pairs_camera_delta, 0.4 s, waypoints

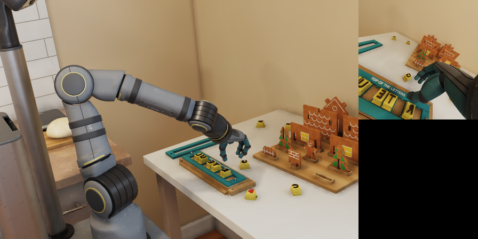R 149 100 1259, 1 77 63, 90 -28 33, 33, tips 12 16 105, 18 61 105, 3 62 105. Base. Camera 618, -12 -93 -35

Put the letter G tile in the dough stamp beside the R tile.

position x=+42 y=+0 z=+43 rotation rx=+4.2 ry=+18.7 rz=+10.3 grip=+1 thumb thumb_x=+0 thumb_y=+0 thumb_z=+0 middle middle_x=+0 middle_y=+0 middle_z=+0 | base forward=+0 left=+0 turn_left=+0.0
